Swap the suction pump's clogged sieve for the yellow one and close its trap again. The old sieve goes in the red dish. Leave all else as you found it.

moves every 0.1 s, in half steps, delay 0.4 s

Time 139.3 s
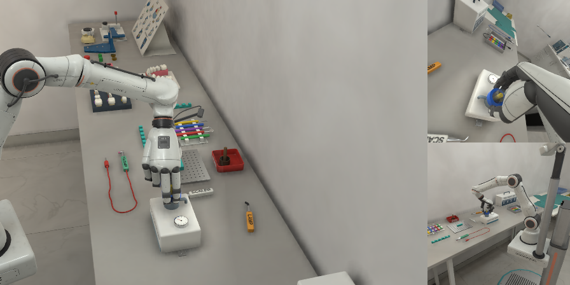C532 R478727547501600500485500401049t522531676i535600678m509601678r485561579l469559572e394630530

R492496503502532502500t510539489i496484496
Rt514540489i496485496m498480493
Rt516540490
Rt517540489
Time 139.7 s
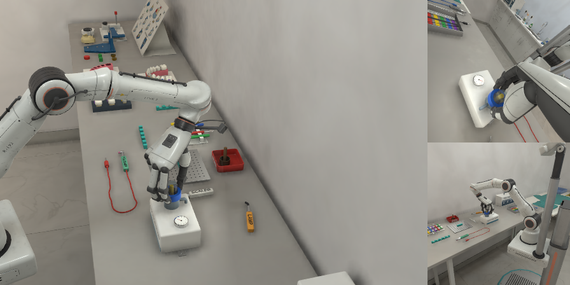C532 R478727546501600499428500431048t512530676i535597678m510602678r485561579l469559572e407640530

Rt511525495i498491497m498487496
Rt501504500i500498500m500498500
R492496503502502502500t499499500i500501500m500501500
R496496500t497499499i500501500m501502500
R498494500502500498500t498499499i499501500m500503500
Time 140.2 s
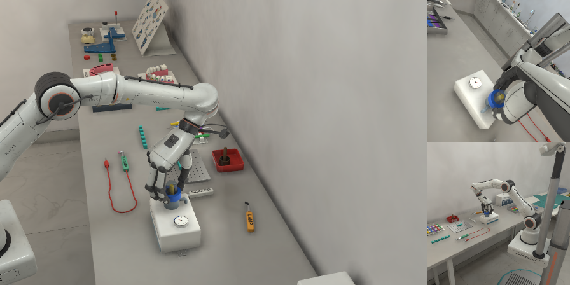C532 R478727546501600499423500436048t512530676i535597678m511602678r485561579l469559572e407640530

R496484498503500494500i499502500m500503500
R489468495507500487500t503494501i499507500m500507500r500498503l501498503
R483448492510500477500t507491501i499515500m499511500r500499505l500498505
R475432490511500471500t508487501i499517500m499515500r501495507l501496506
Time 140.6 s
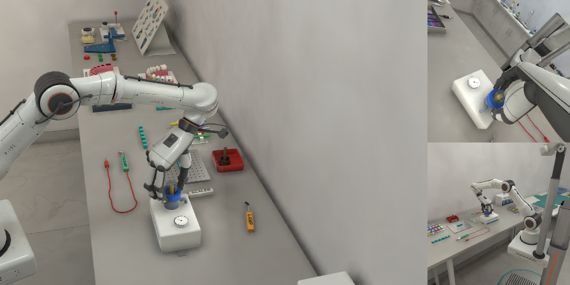C532 R477727547500600500423500436053t511528676i535600678m511603678r485561579l469559572e407640530

R465422489511502469500t506485500i499517500m499516499r500498508l501498507
R456424484509502471500t504487500i500513500m499513499r500500506l501500505
R446428479508500477500m499507500r500501505l501500505
R440436478506500483500r500500503
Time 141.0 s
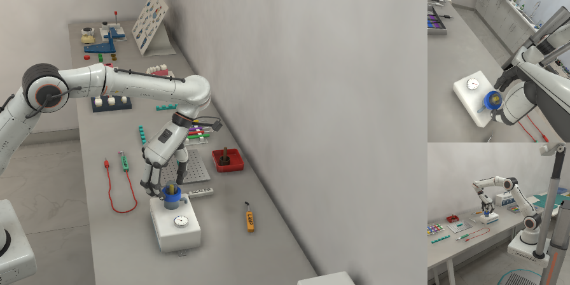C532 R476719546513599505424513437070t515521676i534611678m510612679r485559583l469557575e394627524

R448448481505500487500t501499500r500500503
R462464486503500492500r500499502l500500502
R477478490
R487488495500500500500
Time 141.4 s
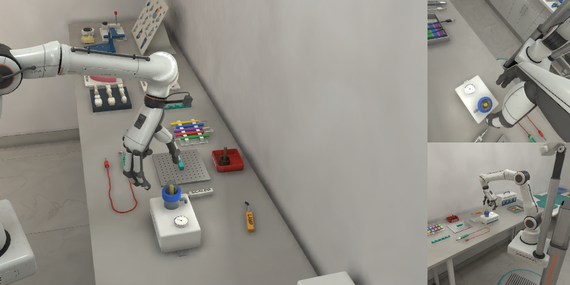C532 R467702543534593512428534439100t520506676i534627678m509627678r486558591l470556582e370614514

R494494497
R496496498
hold
hold
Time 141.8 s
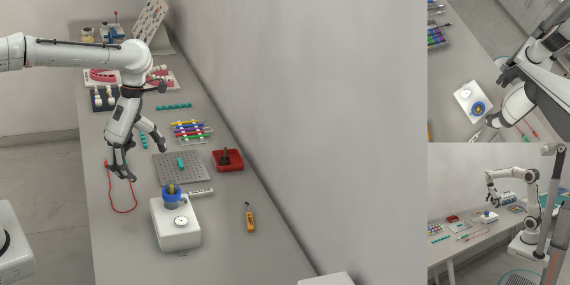C532 R460695541540591514431540440100t521506676i534627678m509627678r486557594l469555585e361612510

hold
hold
hold
R500500498
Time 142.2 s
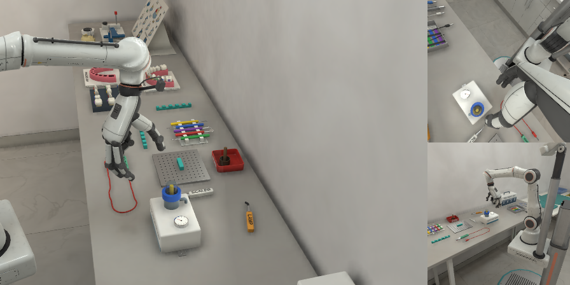C532 R459694541540591514431540440100t521506676i534627678m509627678r486557594l469555585e361612509

hold
R500498498
R500498498
hold
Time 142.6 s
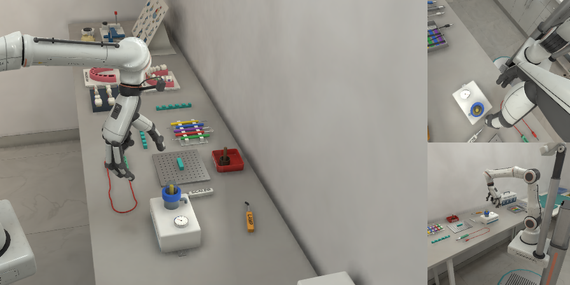C532 R459694541540591514431540440100t521506676i534627678m509627678r486557594l469555585e361612510

hold
hold
hold
hold
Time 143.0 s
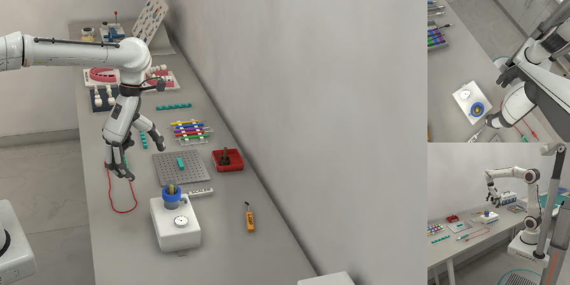C532 R459694541540591514431540440100t521506676i534627678m509627678r486557594l469555585e361612510

done
